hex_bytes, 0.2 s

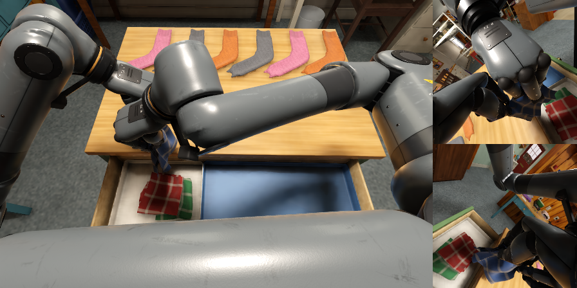R -143 383 195, -2 99 13, -100 -1 -5, 0, tips 16 36 125, 24 50 125, 6 51 125, -14 43 56. L -142 387 268, 0 100 1, -100 0 -5, 0, tips 16 -35 124, 24 -50 125, 6 -48 125, -14 -43 56. Base. Head -3 63. Camera 661, 0 89 45, 100 0 0

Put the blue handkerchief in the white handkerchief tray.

84C7F67F3800800800FFF80080080080080080080080080080080080084F7F47FF800800800FFF800800800800800800800800800800800800800800800800800
